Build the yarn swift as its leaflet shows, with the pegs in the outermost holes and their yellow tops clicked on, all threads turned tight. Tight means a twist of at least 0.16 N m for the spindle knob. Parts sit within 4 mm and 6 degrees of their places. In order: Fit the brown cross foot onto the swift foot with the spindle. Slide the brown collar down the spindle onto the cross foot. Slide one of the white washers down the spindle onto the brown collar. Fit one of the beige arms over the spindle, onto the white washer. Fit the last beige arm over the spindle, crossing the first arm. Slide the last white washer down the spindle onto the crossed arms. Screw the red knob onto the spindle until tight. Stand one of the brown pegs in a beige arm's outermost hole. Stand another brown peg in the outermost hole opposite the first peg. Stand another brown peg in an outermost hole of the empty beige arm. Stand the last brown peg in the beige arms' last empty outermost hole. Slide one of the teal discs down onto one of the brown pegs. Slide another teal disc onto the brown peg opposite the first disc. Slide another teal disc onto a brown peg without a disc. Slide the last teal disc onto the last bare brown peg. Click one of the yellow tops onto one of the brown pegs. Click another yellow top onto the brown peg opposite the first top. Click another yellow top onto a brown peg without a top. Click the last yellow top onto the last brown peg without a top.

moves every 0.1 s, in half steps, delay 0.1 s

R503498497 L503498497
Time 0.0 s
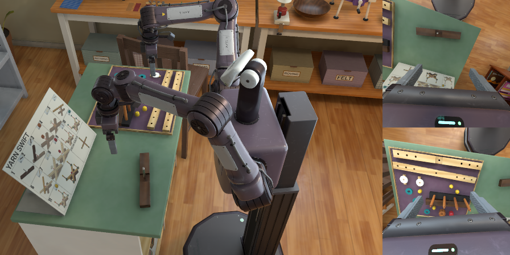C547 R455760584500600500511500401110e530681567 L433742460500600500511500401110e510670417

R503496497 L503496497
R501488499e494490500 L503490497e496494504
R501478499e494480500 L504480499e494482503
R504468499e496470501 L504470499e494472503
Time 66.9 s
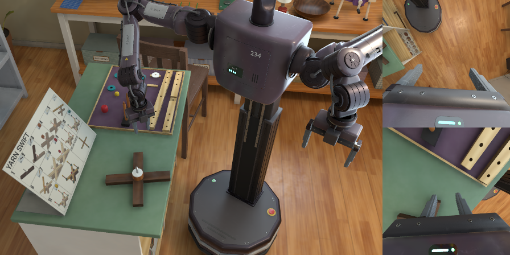C547 R446799527499600500590501544043e441690590 L590705415500600500583500444110e644631470

R534510597500526500500e560478576
R539510594500526500500e567474569
R544510596500528500500e571466561
R546510593500528500500e571464553
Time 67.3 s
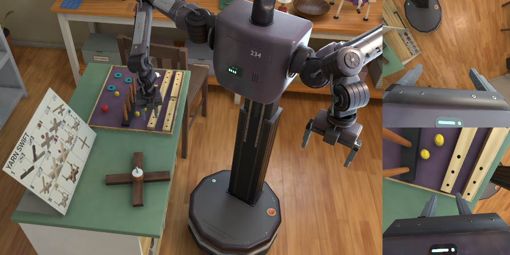C547 R454802549499600500597501524043e455684607 L590705415500600500583500444110e644630469

R549510590500526500500e570460543
R552508584500526500500e571464536
R553508580500524500500
R547510566500522500500
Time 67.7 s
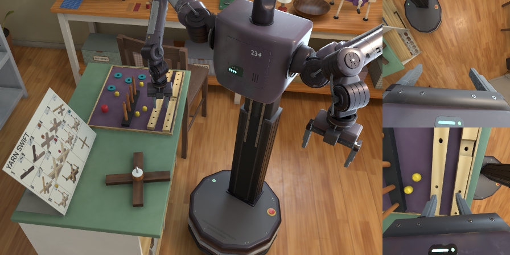C547 R464804569500600500600500503043e472676617 L590706415500600500583500444110e644630469

R539512552500518500500e511472500
R527514538500512500500e494484494
R520516525500506500500
R510510513499504499500
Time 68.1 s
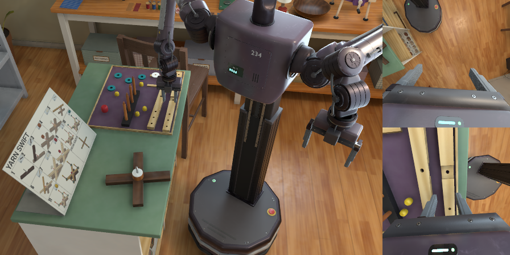C547 R474807581499600501599501489043e476671618 L590705415500600500583500444110e644630469

hold
R501500501
hold
hold
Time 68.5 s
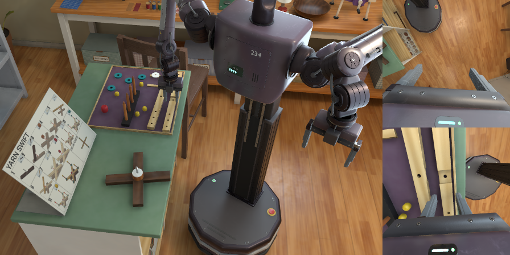C547 R474808582500600500599500488043e476671618 L590705415500600500583500444110e644630469

R503510503e486508495
R503520506e473512490
R501522504e472516489
R501522501e469520486
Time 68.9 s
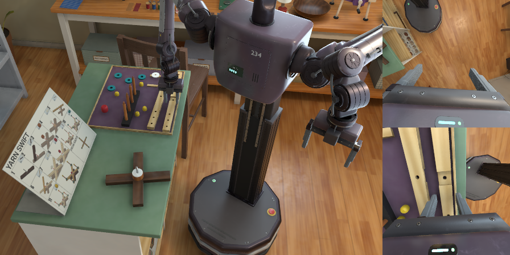C547 R475812583500600500599500488043e472674617 L590705415500600500583500444110e644630469

R501522501501500501500e450518474
R501522501e434514461
R503514500e456512471
hold
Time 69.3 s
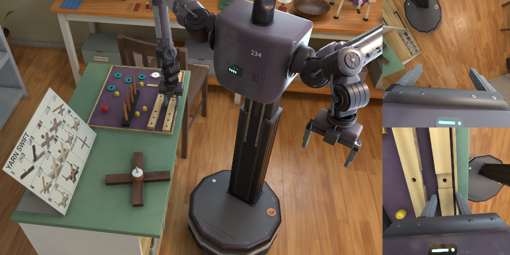C547 R475816583500600501599500488043e463676612 L590705415500600500583500444110e644630469

hold
R504498501497500500460
R504498501497500500460
R501500501500500500460
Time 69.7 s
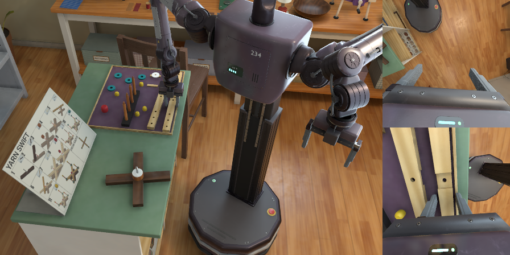C547 R475816583500600500599500488043e461677611 L590705415500600500583500444110e644630469

hold
R500500500500500500461
hold
hold
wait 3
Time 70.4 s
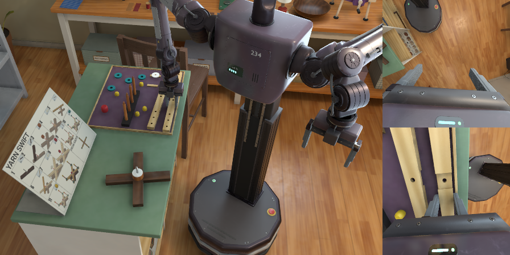C547 R475816583500600500599500488032e461677611 L590705415500600500583500444110e644630469

hold
hold
R501500499
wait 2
R501492499
R499480496e503484497
R486456478500498500500e501460493
R470436454500496500500e511452494
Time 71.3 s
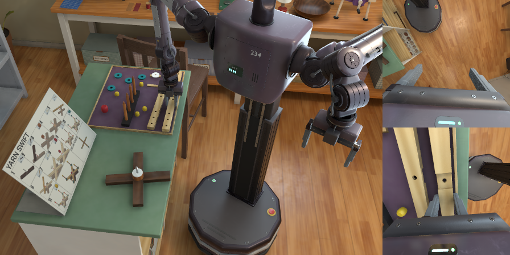C547 R473811580500600500599500488032e462672610 L590705415500600500583500444110e644630469

R457446433501496501500e507476499
R450464420501496501500
R447474412500494500500
R451476407500494500500
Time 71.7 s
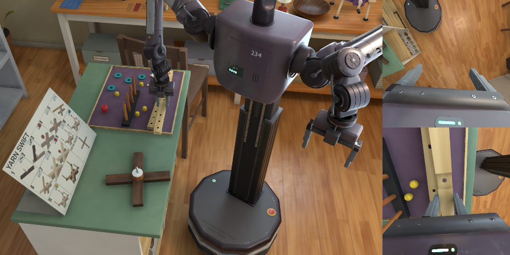C547 R462802563500600500600500492032e460672608 L590705415500600500583500444110e644630469

R454476407500494500500
R458476406500494500500
R464476403500494500500
R468476401
